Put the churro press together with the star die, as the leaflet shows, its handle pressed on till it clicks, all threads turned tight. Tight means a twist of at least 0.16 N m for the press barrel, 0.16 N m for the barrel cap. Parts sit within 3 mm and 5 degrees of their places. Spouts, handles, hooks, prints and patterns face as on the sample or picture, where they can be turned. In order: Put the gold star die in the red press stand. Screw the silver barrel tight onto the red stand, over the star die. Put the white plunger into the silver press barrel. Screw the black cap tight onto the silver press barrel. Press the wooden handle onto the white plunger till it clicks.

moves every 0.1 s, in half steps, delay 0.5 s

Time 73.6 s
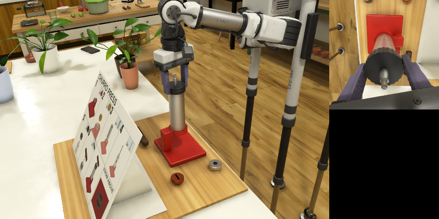C531 R502599444501600500415501447058e585567467

R500498500500612500500
R500498500500600500500
R500498500500576500500
R500498500500552500500
R500498500500528500500
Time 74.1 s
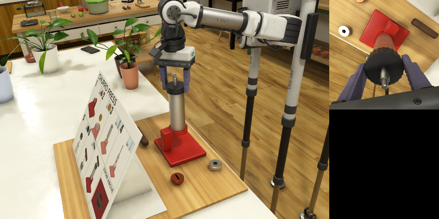C531 R502599444501600500412501547058e586565467

hold
hold
hold
R500498500500498500514
hold
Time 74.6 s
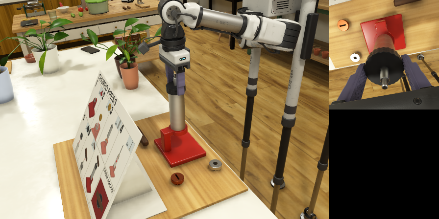C531 R502599444501600500462501592058e585568466

R500498500500494500500
R500500500500486500500
R500500500500470500500
R500500500500452500500
R500500500500430500500
R500502500500410500500
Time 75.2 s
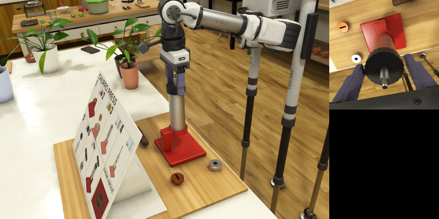C531 R502599444501600500463501593072e585568466

R500500500500394500500
R500500500500384500500
R500500500500380500500
R500500500500380500500
R500500500500380500500
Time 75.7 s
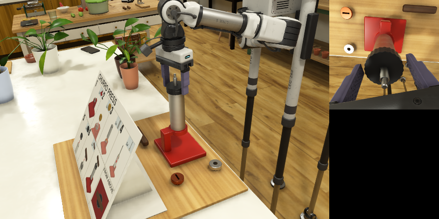C531 R502599444501600500429501570072e585567467

R500500500500380502500e506470512
R500502502500380502500
R500500502500380500500
R500500500500380500500e498494502
R500500498500380500500
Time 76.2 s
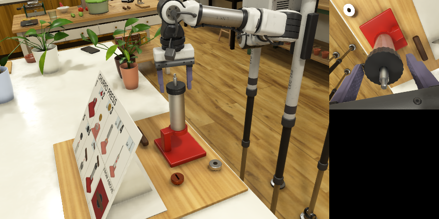C531 R502598444501600500406501467072e586561469

R500500500500382500500e500500500
R500498500500380500500e500506498
R500500502500380500500
R500500500500380500500e500508496
R500500500500380500500
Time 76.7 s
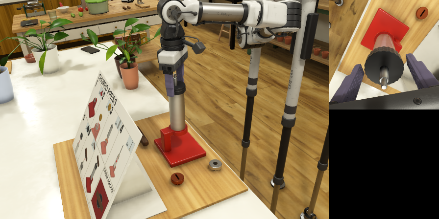C531 R502599444501600500472500404072e587556471

R500502500500382500500e500500500
R500500500500390500500e500504498
R500500500500402500500
R500500500500424500500
R500500500500446500500
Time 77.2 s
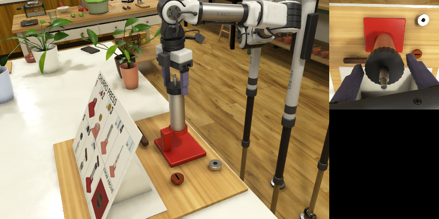C531 R502598444501600500569499427072e587557471

R500498500500472500500
hold
hold
hold
R500500500500502500481
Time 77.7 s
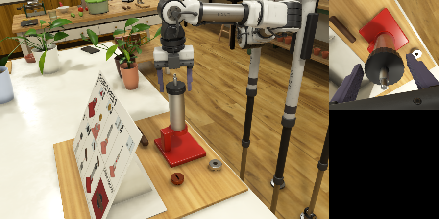C531 R502599444501600500600499502072e587556471

hold
R500500500500506500500
R500500500500514500500
R498500500500530500500
R498500500500548500500
R500500500500572500492
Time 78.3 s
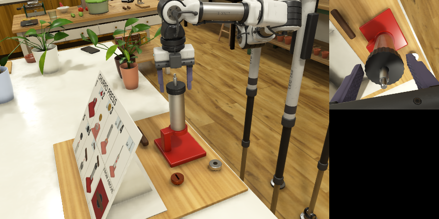C531 R502598444501600500600500510072e587556471

R500500500500592500500
R500500500500606500500
R498500500500614500500
R498500500500618502500
R498500500500620502500
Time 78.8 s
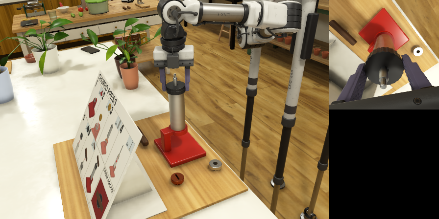C531 R502598444501600500597499477058e587558470

R500500500500620500500
R500500500500620500500
R498500500500620502500e498510496
R498500500500620500500e498500500
R500500500500620500500
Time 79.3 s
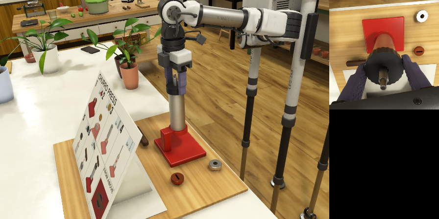C531 R502599444501600500544500410058e586562468

R500500500500620500500
R500500500500620500500e502494502
R500500500500620500500e502488504
R500500500500620500500
R500500500500620500500e500506498
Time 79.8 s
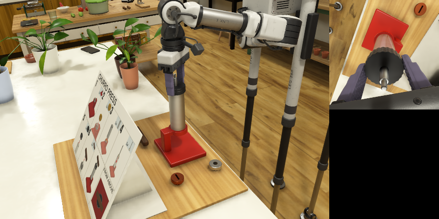C531 R502599444501600500444500417058e585566467

R500500500500620500500e502494502
R500500500500620500500
R500500500500612500500
R500500500500598500500
R500500500500576500500
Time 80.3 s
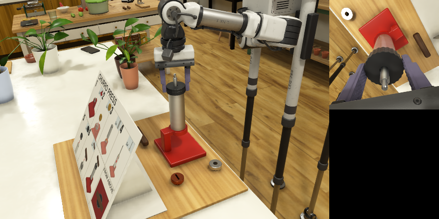C531 R502599444501600500400501507058e586566467

R500500500500554500500
R500500500500528500500
hold
hold
R500500500500500500514
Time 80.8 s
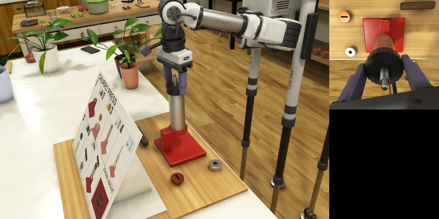C531 R502599444501600500448501585058e585568467

R500500500500498500500
R500500500500492500500
R500500500500484500500
R500500500500470500500
R500500500500452500500
R500500500500428500500
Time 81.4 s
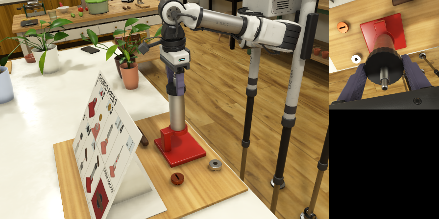C531 R502599444501600500464500593058e585569466

R500500500500408500500e504478506
R500500500500392500500
R500500500500382500500
R500500500500378500500
R500500500500378500500
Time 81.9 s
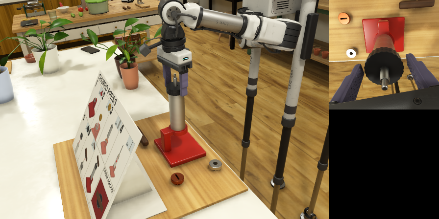C531 R502599444501600500440501580072e585568466

R500500500500378500500
R500500500500378500500
R498500500500378502500
R500500502500378502500
R500500500500378500500e502494504
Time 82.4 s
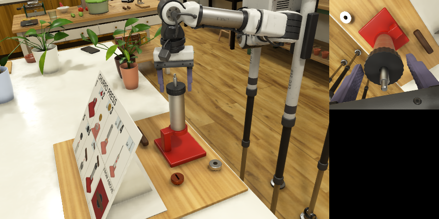C531 R502599444501600500400501495072e586563468

R500500500500378500500
R500500500500376500500e498506498
R500498500500376500500
R500500500500378500500e500498500
R500500500500378500500e500504498
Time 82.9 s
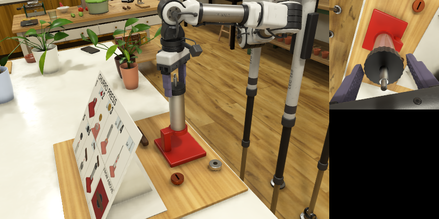C531 R502599444501600500456500410072e587557470

R500502500500378500500
R500500500500378500500e500504498
R500498500500378500500e500502498
R500500500500378500500e500504498
R500502500500386500500e500506498
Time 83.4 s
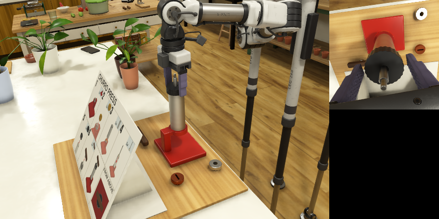C531 R502599444501600500566499425072e587557471

R500500500500400500500
R500500500500422500500
R500500500500446500500
R500500500500472500500
hold
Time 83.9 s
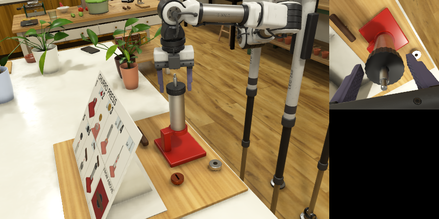C531 R502599444501600500599499511072e587557471

hold
hold
R500500500500500500481
R500500500500502500500
R500500500500508500500
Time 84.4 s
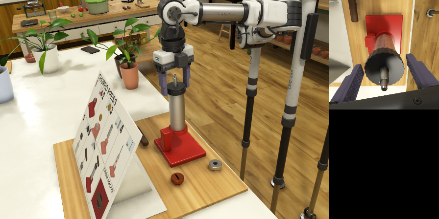C531 R502599444500600500581500559072e587556471

R500500500500516500500
R500500500500532500500
R500500500500550500500
R500500500500574500492
R500500500500596500500
R500500500500612500500
R500500498500622500500
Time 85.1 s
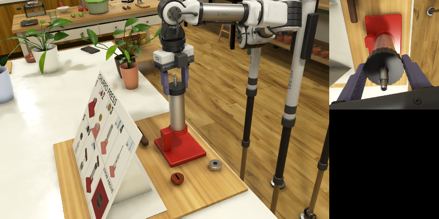C531 R502599444501600500584500554058e587556471

R500500498500626500500
R498500498500628500500
R498498498500628500500
R498498498500628500500
R498500500500626500500e502502500
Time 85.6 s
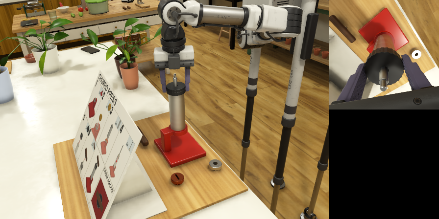C531 R502599444501600500598499478058e587562469

R498498500500626502500
R498498500500628502500
R498498500500628500500e500502500
R498498500500628500500e502488504
R498498500500628500500
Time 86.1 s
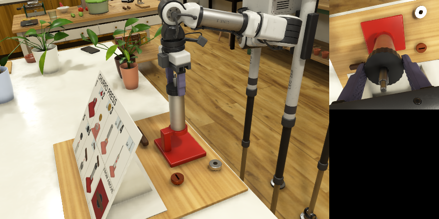C531 R502599444501600500534500406058e586566467

R498498500500628500500
R498498500500626500500e502492504
R500498500500616500500
R500498500500606500500
R500498500500588500500
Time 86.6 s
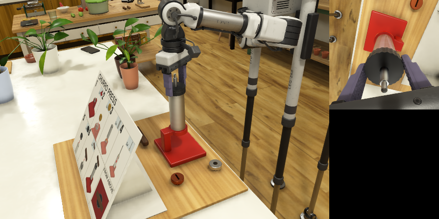C531 R502600444501600500431501428058e586566467

R500498500500572500500
R500498500500554500500e500492502
R500500502500542500500e506478508
R500500500500528500500
R500500500
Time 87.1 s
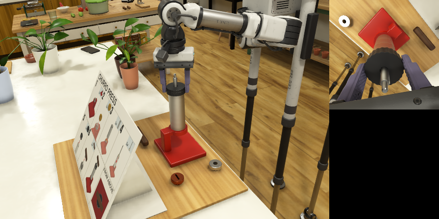C531 R502600444501600500405501531058e585567467

hold
hold
R500500500500504500515
hold
hold
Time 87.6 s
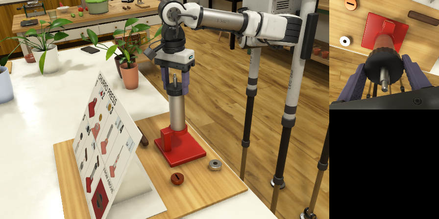C531 R502600444501600500420501560058e586565468

hold
hold
hold
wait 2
R500498500
hold
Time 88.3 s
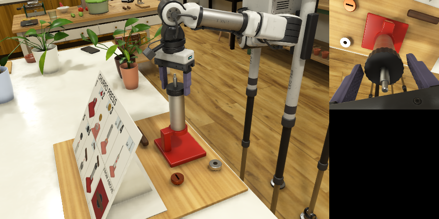C531 R502600444501600500422501562073e586565467

R500492500
R498482500
R490466496
R476452488
R452460477496492502500
R426490465494480504500
R408520461490468506500
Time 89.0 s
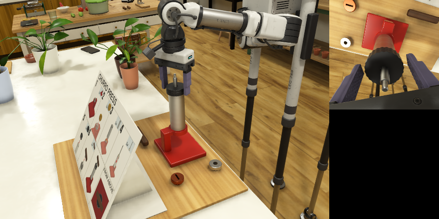C531 R502599444501600500422501562073e585564468

R400540465488460508500
R406548489486456508500
R420550521486458506500
R441550553484458504500
R461552578484456504500
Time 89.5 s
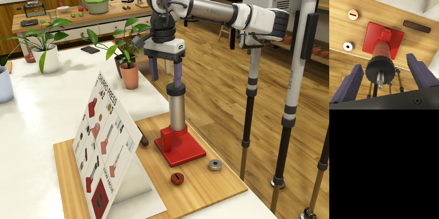C531 R493591439500600498418501558073e574561470

R477560584484454502500
R487574578484456502500
R491592560484456500500
R494606540486454498500
R498606524486456498500
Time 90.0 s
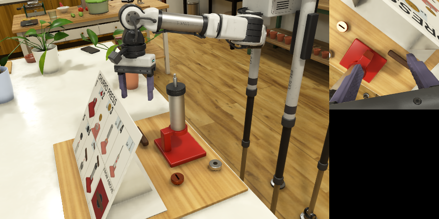C531 R472602440497599486403501525073e559564472

R502600510488460498500
R502582504490466498500
R502560500492476498500
R500536500496486498500
R502520500498492498500
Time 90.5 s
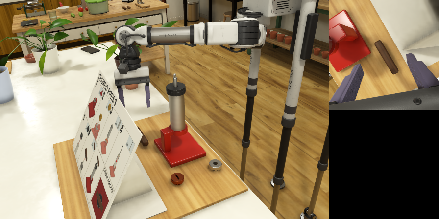C531 R468622457505596471401501486073e556567472

R500508500
hold
R500500500500500500500
hold
hold
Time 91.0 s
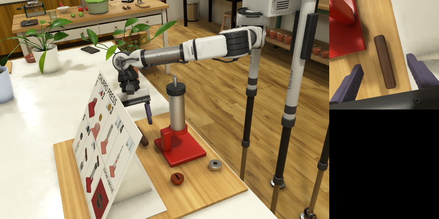C531 R468641458515593466408500461073e550574473

R502512498500500500471
R502526498
R502542500
R500548500
R500540500498502500500
R500524500
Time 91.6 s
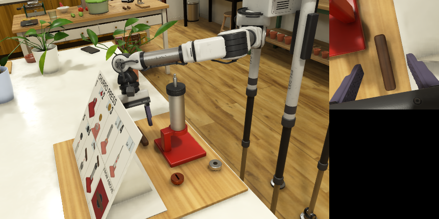C531 R468642459516593466409501460073e549575473

hold
R500502500
hold
hold
hold
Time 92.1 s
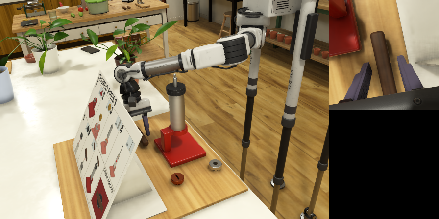C531 R469652458516592465408501460044e548579472

hold
R500500498
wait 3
R500500500500500500460
R500500500500500500460
R500500500500500500460
hold
R500500500500500500466
hold
hold
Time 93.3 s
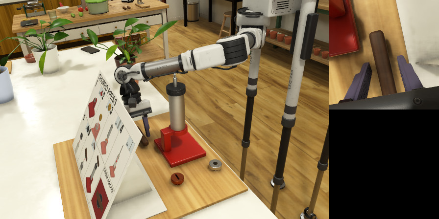C531 R469653458516592465408500460044e548580472

hold
R500494500
R500482500
R500458500
R502432500
R502408500
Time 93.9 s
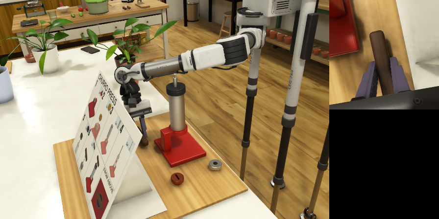C531 R469653458516592465408500460021e548580472

R500396500
R500390500
R500388500
R504388496
R512390494
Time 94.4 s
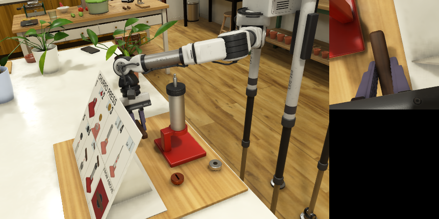C531 R469643458515592465408500460021e549576472

R522392490500502498500
R534396484
R548404477
R562414471498500500500
R574424467
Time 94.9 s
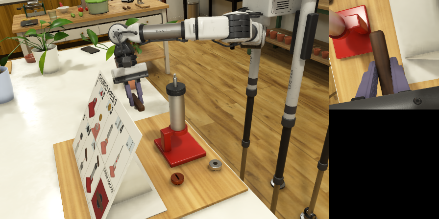C531 R470612458515592465408500460021e552560477

R582434463
R582444463e572486491
R578456465e564512479
R564472469e548532473
R546494477e536530480
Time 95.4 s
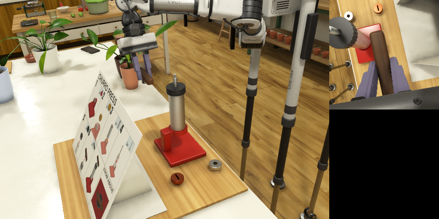C531 R482588452515592464408500461021e563549478

R526506488e522518488
R512508496
R502506500
hold
R498502500500502500500
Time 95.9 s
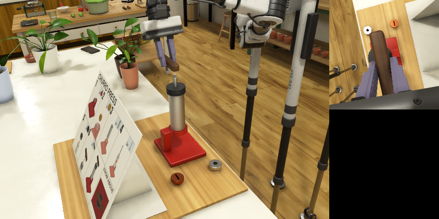C531 R500579444515592465408500461021e578551474

hold
hold
R502504500500498502500
R502510500
R502514500
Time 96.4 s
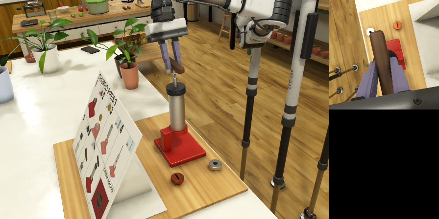C531 R501580443516592465408501461021e579552473

R502514502500498500500
R500514502
R500518500
hold
hold
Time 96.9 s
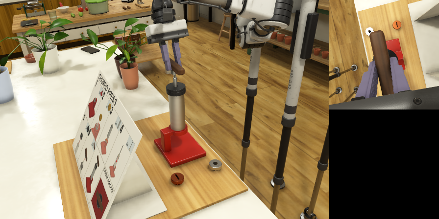C531 R502582443515592465408500461021e580553473

R500508498
R500500498
hold
R500502500
R500506500
